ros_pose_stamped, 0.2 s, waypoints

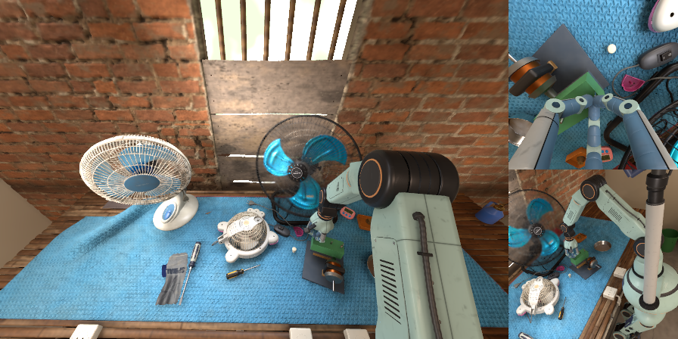R 496 -70 856, -1 0 -100, 100 4 -1, 0, tips 0 -9 145, 6 4 144, -6 5 144. Base. Camera 57 211 1569, 80 1 -60, 1 -100 0
pose: {position: {x: 0.4960, y: -0.0695, z: 0.8560}, orientation: {x: -0.694, y: -0.720, z: 0.002, w: 0.001}}
gripper: {position: 0.0000}
thumb: {thumb_x: 0.0000, thumb_y: -0.0086, thumb_z: 0.1446}
index: {index_x: 0.0057, index_y: 0.0038, index_z: 0.1438}
middle: {middle_x: -0.0062, middle_y: 0.0054, middle_z: 0.1442}
base: {forward: 0.0000, left: 0.0000, turn_left: 0.000}

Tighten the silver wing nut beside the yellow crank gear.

pose: {position: {x: 0.4950, y: -0.0699, z: 0.8561}, orientation: {x: -0.932, y: -0.361, z: 0.002, w: 0.002}}
thumb: {thumb_x: 0.0000, thumb_y: 0.0014, thumb_z: 0.1396}
index: {index_x: -0.0033, index_y: -0.0032, index_z: 0.1378}
middle: {middle_x: 0.0028, middle_y: -0.0046, middle_z: 0.1372}
base: {forward: -0.0008, left: 0.0001, turn_left: 0.000}
